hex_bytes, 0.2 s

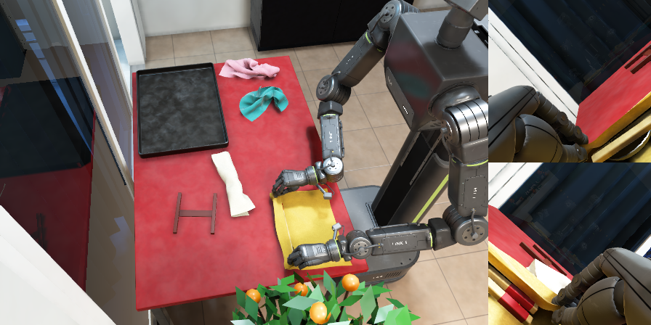R 117 1129 700, -61 79 -10, -78 -61 -13, 0, tips 13 31 105, 21 40 105, 7 41 106, -8 36 47, -18 35 42. L 149 1126 463, -61 79 -10, 78 62 12, 0, tips 13 -31 105, 21 -39 105, 7 -40 105, -9 -36 47, -18 -35 43. Base. Camera 1161, 1 81 59, 100 -1 0

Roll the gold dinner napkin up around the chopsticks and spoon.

8007DA802800800800FFF8008008008008008008008008008008008008008008007FE82D7FD800800800FFF800800800800800800800800800800800800800800800800800800
